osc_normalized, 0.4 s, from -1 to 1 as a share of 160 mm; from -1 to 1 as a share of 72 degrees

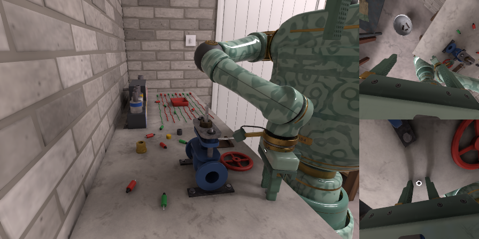R 400 68 12, 1 0 -100, -59 -80 0, 32. L 513 231 356, 0 0 -100, 0 -100 0, 110. Base. Camera 771 288 334, -45 -82 -35, -88 48 0

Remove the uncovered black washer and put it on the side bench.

[0.011, -0.010, 0.296, 0.000, 0.002, -0.088, 0.42, 0.000, 0.000, 0.000, 0.000, 0.000, 0.000, -1.00, 0.000, 0.000, 0.000]
